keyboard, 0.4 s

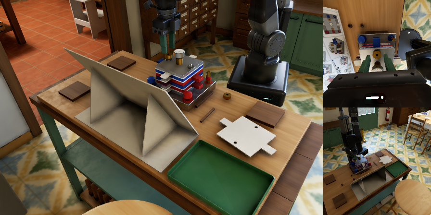R -2 447 925, 0 100 0, 60 0 80, 39. Base. Camera 645, -4 62 78, 100 6 0

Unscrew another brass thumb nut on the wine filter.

> f24 s1 e42 x39
